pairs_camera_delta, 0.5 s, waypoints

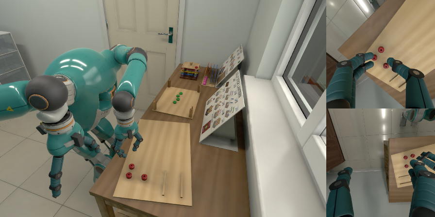R -236 162 486, -3 82 57, 32 -54 78, 126, tips 0 -75 146, 12 74 147, -12 74 147. L -138 170 714, -3 82 57, 86 -27 43, 30, tips 0 23 146, 12 -24 146, -12 -23 147. Base. Camera 666, 3 -82 -57

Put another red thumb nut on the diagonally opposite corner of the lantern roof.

R: position x=+1 y=-1 z=+1 rotation rx=-0.1 ry=+0.0 rz=+0.0 | L: position x=+3 y=+63 z=+45 rotation rx=-0.1 ry=-0.4 rz=-0.2 grip=+1 thumb thumb_x=+0 thumb_y=+0 thumb_z=+0 index index_x=+0 index_y=+0 index_z=+0 middle middle_x=+0 middle_y=+0 middle_z=+0 | base forward=+0 left=+0 turn_left=+0.0
